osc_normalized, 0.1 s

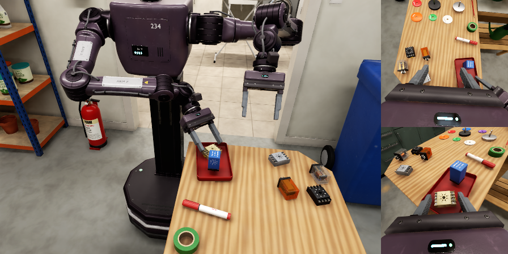R 386 266 40, 62 55 -56, 67 -74 0, 66. L 422 406 195, 58 -1 -82, -2 -100 0, 79. Camera 1090 293 607, -81 -11 -58, -14 99 0

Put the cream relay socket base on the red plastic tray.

[-0.048, -0.046, 0.095, 0.000, 0.000, 0.000, -0.38, 0.000, 0.000, 0.000, 0.000, 0.000, 0.000, -0.45]
